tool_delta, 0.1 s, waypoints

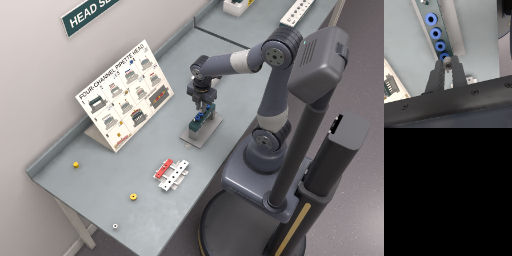R 44 1081 928, 0 100 1, 84 0 -55, 15. Base. Camera 1262, 0 79 61, 100 -1 0

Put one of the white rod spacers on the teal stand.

R470492502499499500495 B500501500
